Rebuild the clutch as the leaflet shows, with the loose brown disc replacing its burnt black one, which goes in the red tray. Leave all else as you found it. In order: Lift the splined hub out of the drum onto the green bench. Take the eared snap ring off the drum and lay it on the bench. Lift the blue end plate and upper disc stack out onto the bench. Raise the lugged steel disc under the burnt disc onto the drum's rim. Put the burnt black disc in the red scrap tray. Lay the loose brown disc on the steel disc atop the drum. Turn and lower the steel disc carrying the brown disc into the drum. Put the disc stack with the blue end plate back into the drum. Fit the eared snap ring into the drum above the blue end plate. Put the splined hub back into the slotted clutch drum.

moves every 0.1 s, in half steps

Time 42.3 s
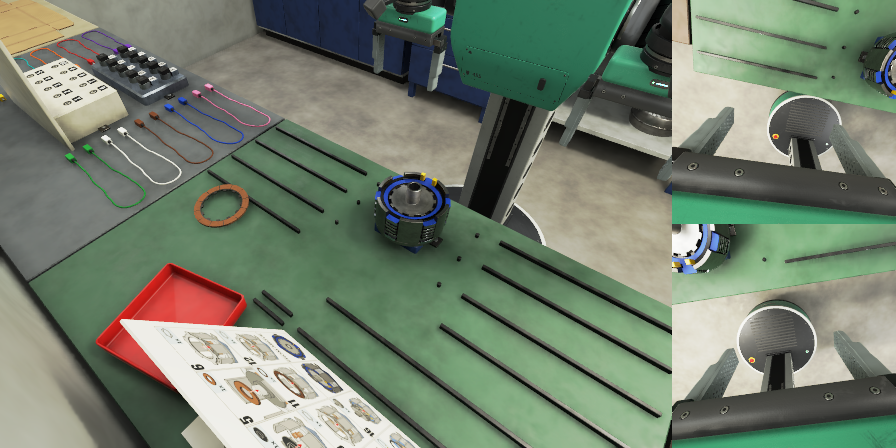C548 R529596429500600500422500563110e462555492 L588588356500600501422500563110e680545346

R501498502 L501498502
B503498501
B512492505
B523484510
B533477514
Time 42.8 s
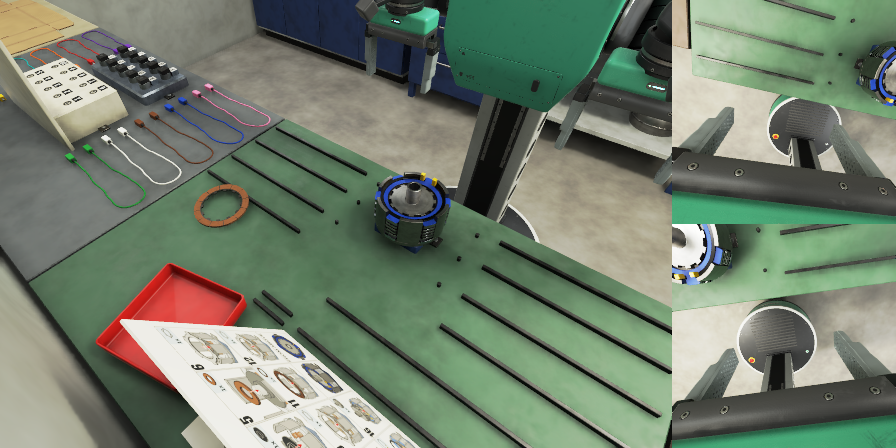C548 R523595424500600500421500561110e456555488 L584588353500600501421499561110e676545345

B541472518
B547468520
R502498503 B550466521
B549467521
B546469520
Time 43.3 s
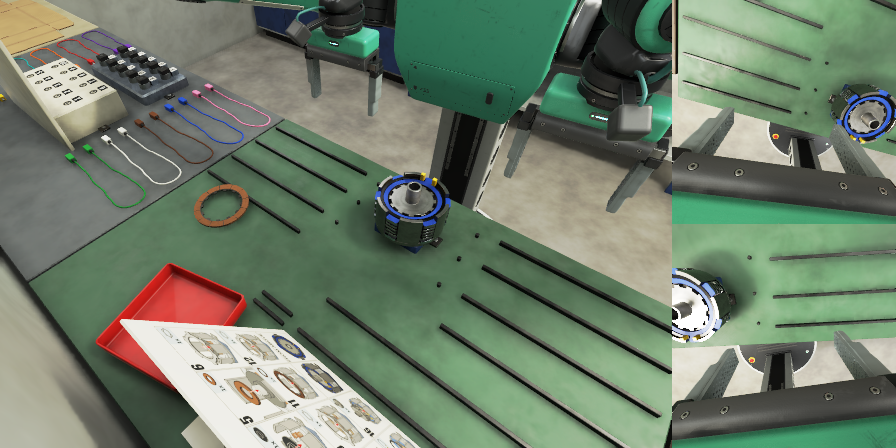C548 R496596407500600500416500555110e427555466 L563588340500600501416500555110e658545341

B540473518
B532478514
B523485510
B512492505
hold
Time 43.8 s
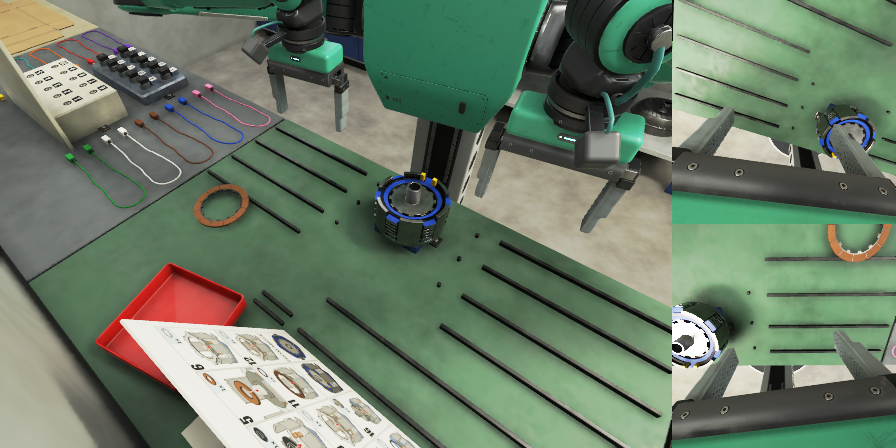C548 R485596397501600500414501551110e410555451 L554588334500600501414500551110e647545337

hold
hold
L497500499
hold
hold
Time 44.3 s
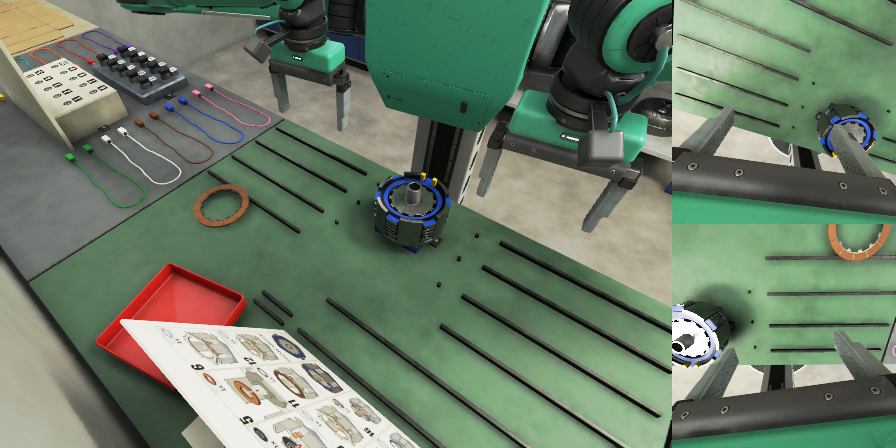C548 R485596398500600500414500551110e410555451 L555588334500600501414500551110e647545337

hold
L500498504500500500460
L495504512500504500460
L486510524500510500460
L473520545500520500460
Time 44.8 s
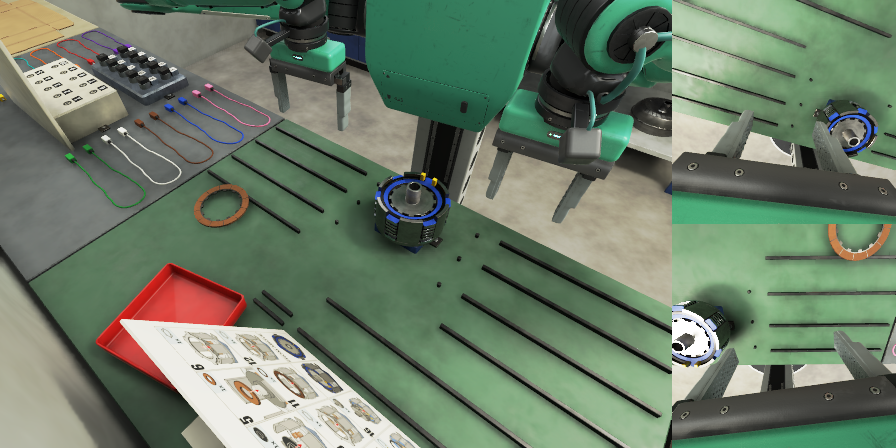C548 R485596398500600500414500551110e410555451 L552590337500600501417500556058e646545336

L461532564498530501500
L450540582498538501500
L444546592500542500500e422494480
L442548595500544500500e411492482
L442548595500544500500e405496483
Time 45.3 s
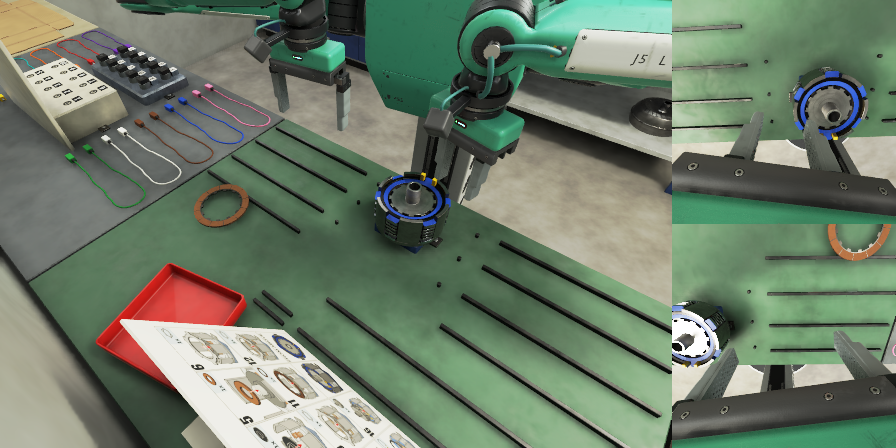C548 R485596398500600500414500551110e410555451 L538603361500600500444500583047e628544331

L447542585500540500500e407500486
L457536570500534500500e421502490
L470524549501524502500
L483514530501514502500
L495504515
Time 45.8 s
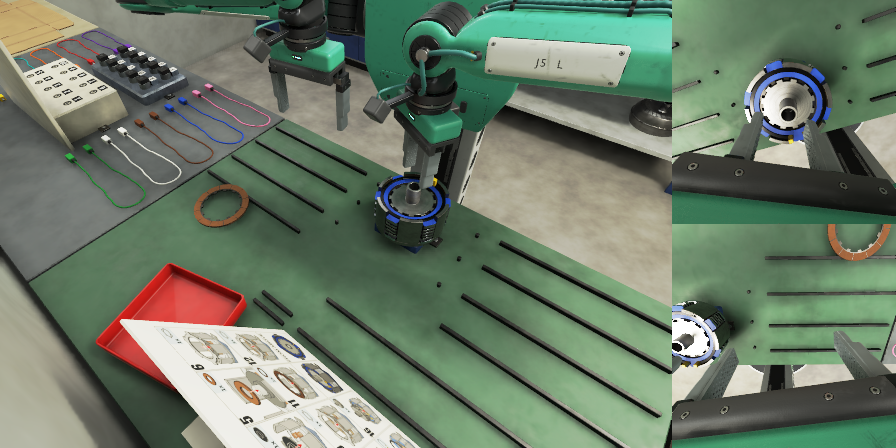C548 R485596398500600500414500551110e410555451 L529610375500600500466500594047e609544329

L500500504500502500500
hold
L501498502
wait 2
L502498503
hold
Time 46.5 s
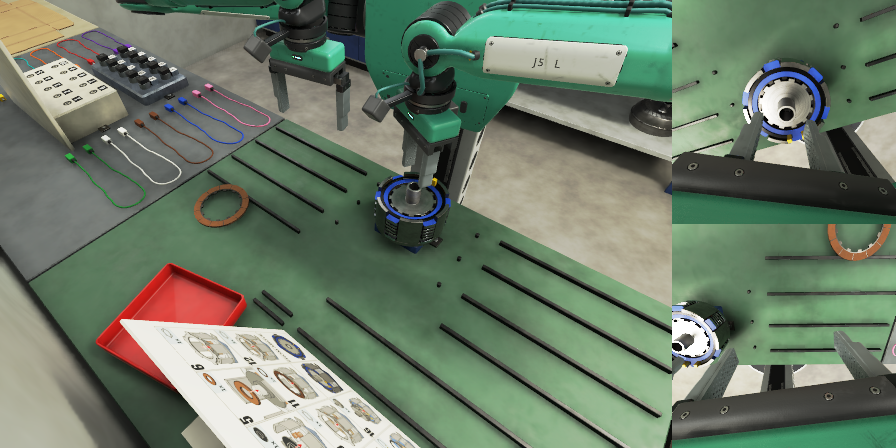C548 R485596398500600500414500551110e410555451 L529610376500600500466500594047e608544329

hold
L503498501
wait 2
L503512505
L502528508
L501548506
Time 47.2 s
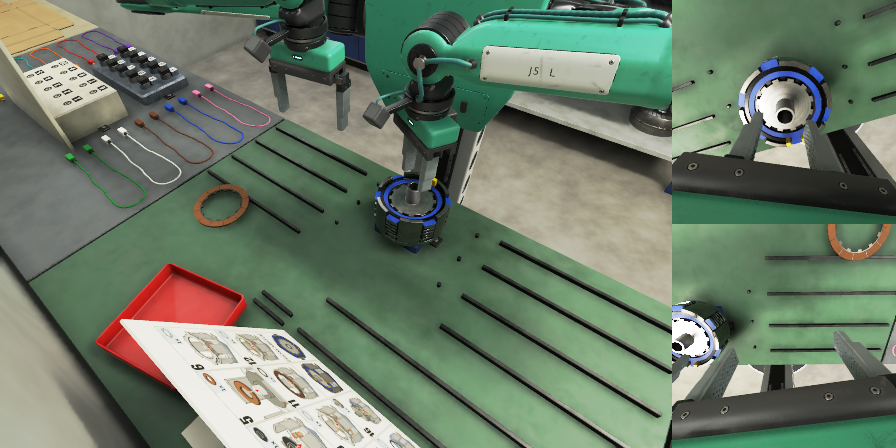C548 R485596398500600500414500551110e410555451 L529614376500600500466500594047e607545329

L503562505
L502554503
L501536502500500500460
L501516502500500500460
L501504502499500503464
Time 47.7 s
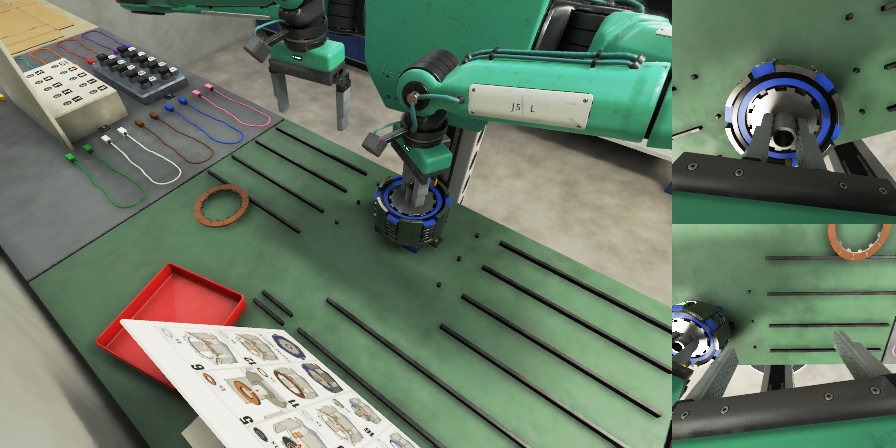C548 R485596398500600500414500551110e410555451 L529625377500600500466500594026e605552327

hold
L501496502500500500500
L501484502e502488503
L501466502e506478506
L502444503e511472507
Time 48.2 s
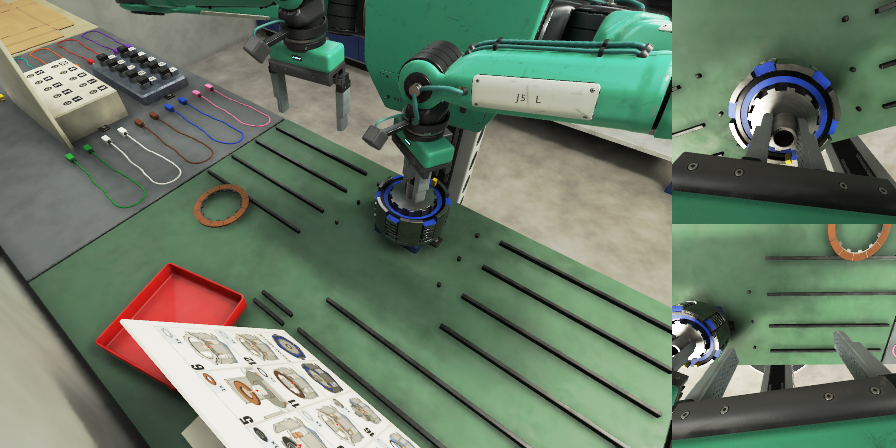C548 R485596398500600500414500551110e410555451 L529621377500600500466500594026e606549327

L504430502e515470510
L501430493e516470512
L496442481500502500500
L492464466500510500500
R503500501500500500460 L489484449500520500500
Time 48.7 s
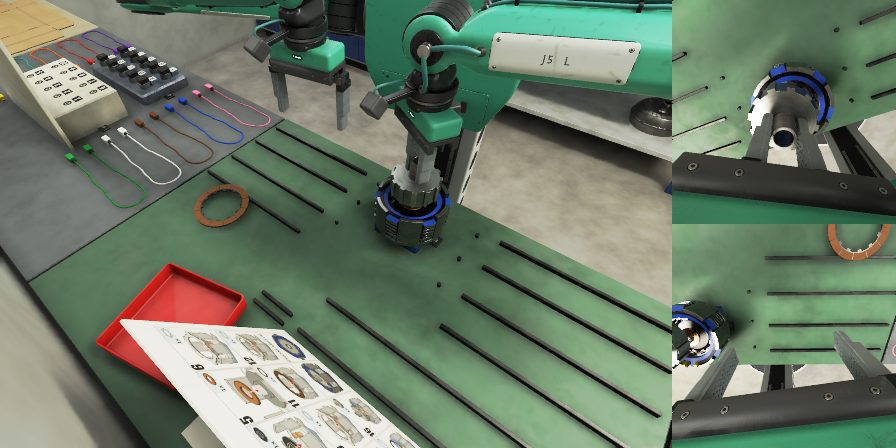C548 R485596398500600500414500551106e410555451 L528607371500600500472500596026e610543329

R514502497500502500460 L481496419500530500500
R529506495500502500460 L476502394500536500500e515532489
R555514487500504500470 L476504380500538500500e508530491
R580520482500508500500 L476506380498540501500e500530491
R601526479500510500500 L478514400498536501500e495528491
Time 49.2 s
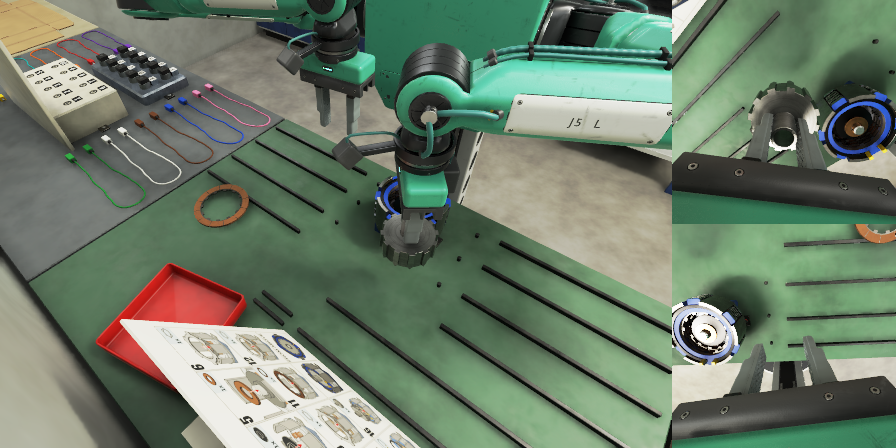C548 R499600394500600500417500555043e416554440 L521610341500600501507499600026e613552327

R612530475500510500500 L485528426498530501500e489528493
R619530474500510500500 L488554447498520501500e488536491
R617528475500510500500 L491578464e485544490
R604526477497510499500 L495586482e488544491
R589524482497508499500 L498580497e487538494
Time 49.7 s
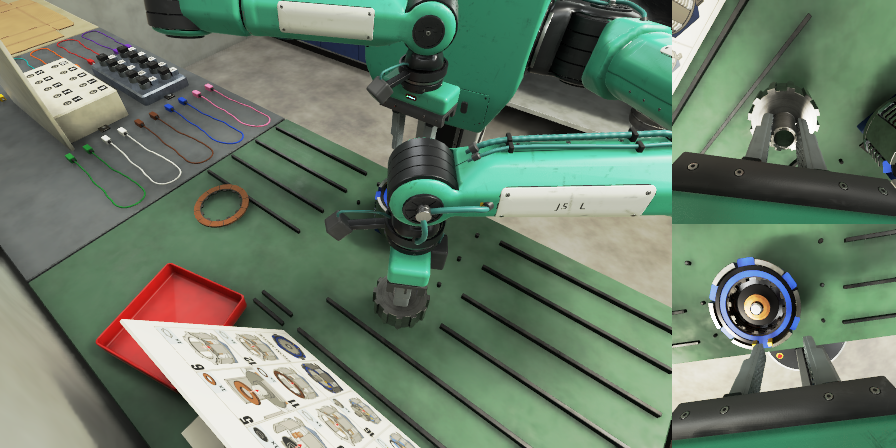C548 R530608387499600500422499563043e439551413 L518629329500600501519499598026e611562324

R562516488499506498500 L499556505
R535508494499504498500 L499530507
R513502499 L499508505
hold
R499498503
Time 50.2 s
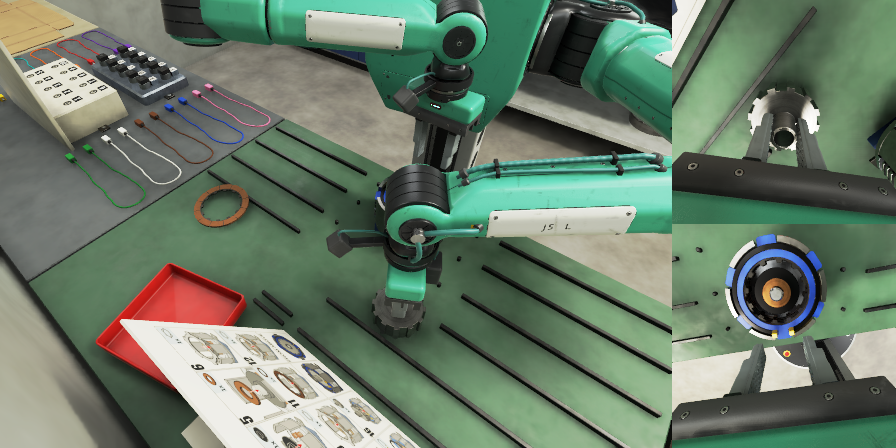C548 R537610385500600500424500565043e447551407 L518636329499600500518500598026e610566324

L499496503
hold
hold
R499498505
R499496505 L498496504
hold
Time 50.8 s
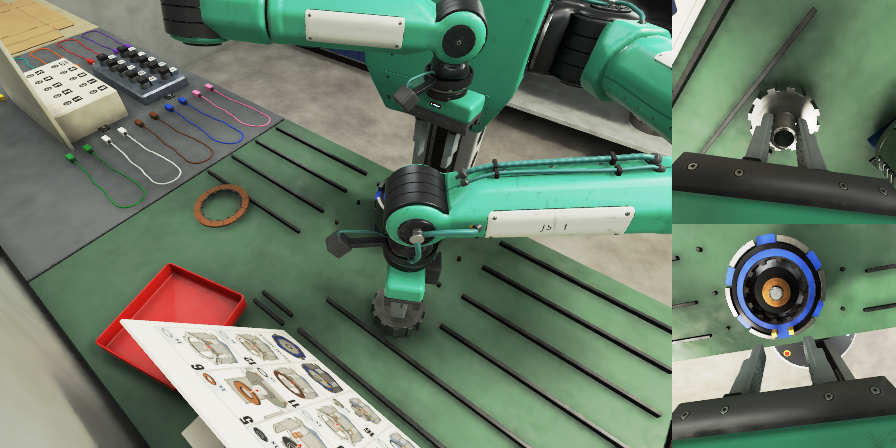C548 R537610385500600500424500565043e447551407 L518636329500600500518500598026e610566324

hold
hold
R500510504
R502522503
R502536503500502500500
R501544502
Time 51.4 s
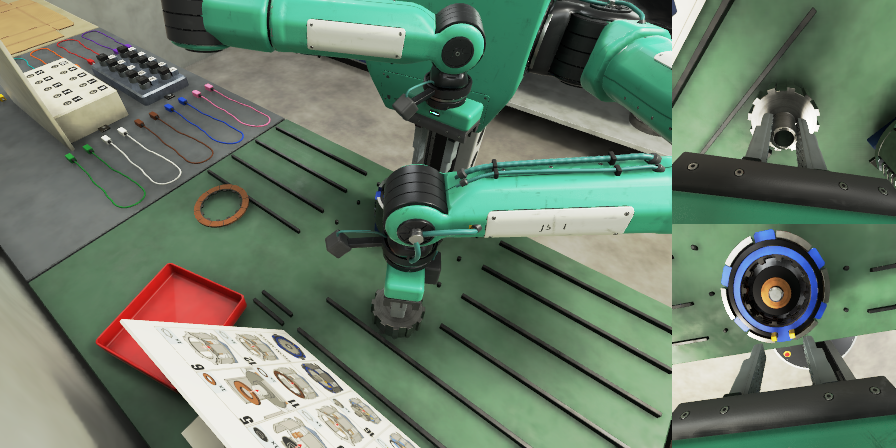C548 R537615385500600500424500565043e447554406 L518636329500600500518500598026e610566324

R502540503
R502526503500500500460 L499498503500500500520
R499512503500500500460
R499502503500500500467
R499502503
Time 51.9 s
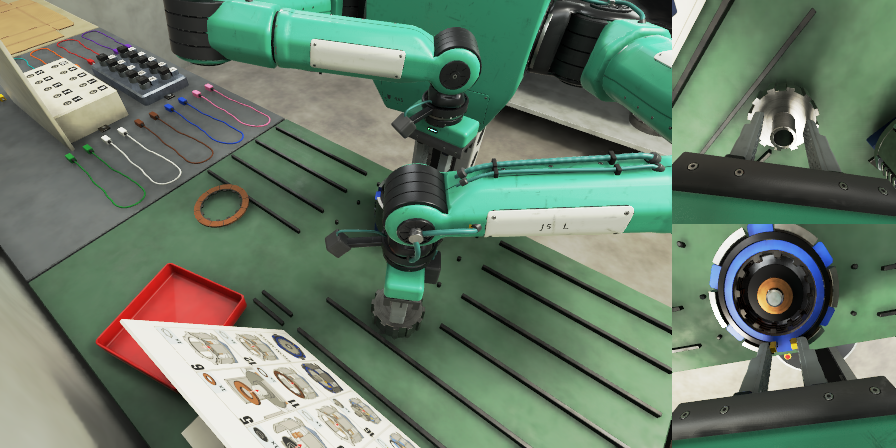C548 R538621385500600500424500566030e448557405 L518636329500600501518500598046e610566324

R499500503 L499498503
R499492503 L499484503
R499480503 L500468504
R498462501 L503458505
R494456501 L507454508
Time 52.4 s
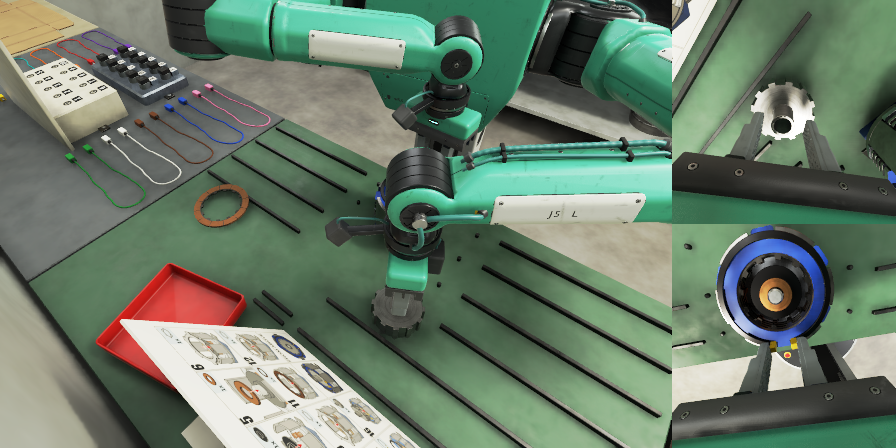C548 R537616385500600500424500565030e447555405 L518629330500600500518500598046e611564324

R477464492 L508464509501504506500
R455474482 L505476509506508515500
R425488469e445504541 L505486513512512525500
R400500458e433512552 L509494520514518533460
R387506452 L514498524517522541460e583542508
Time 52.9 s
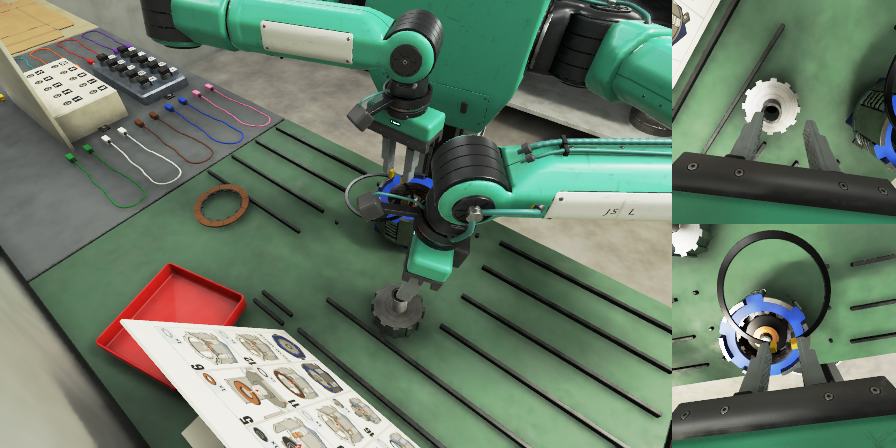C548 R518612377500600500424500565030e436555414 L521625333478597511530496595046e623567325

R385508453 L515498526519522545460e586548513
R403516459 L517498525519522545500e586552518
R425532469498498501500 L516500523518522543500
R456562484 L515504522516520537500
R480588493 L515510522512516530473
